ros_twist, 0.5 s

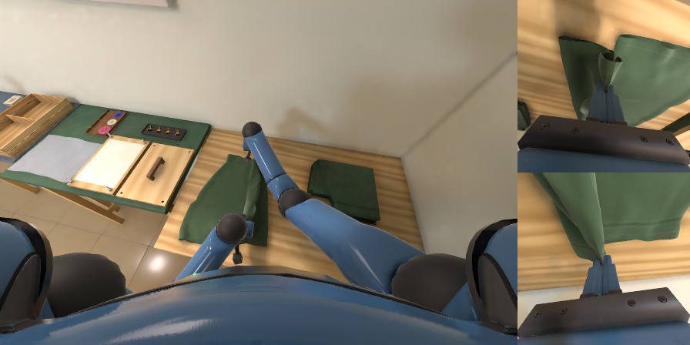R 670 18 915, 31 -5 -95, 14 99 -1, 4. L 294 64 932, 27 -4 -96, 13 99 0, 4. Base. Head 0 57. Camera 101 3 1624, 54 0 -84, 0 -100 0

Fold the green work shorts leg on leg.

right_twist: {linear: {x: 0.000, y: 0.000, z: 0.000}, angular: {x: 0.00, y: 0.00, z: 0.00}}
right_gripper: {position: 0.000}
left_twist: {linear: {x: 0.000, y: 0.000, z: 0.000}, angular: {x: 0.00, y: 0.00, z: 0.00}}
left_gripper: {position: 0.005}
cmd_vel: {linear: {x: 0.033, y: 0.166}, angular: {z: -0.004}}
head: {pan: 0.00, tilt: 0.00}
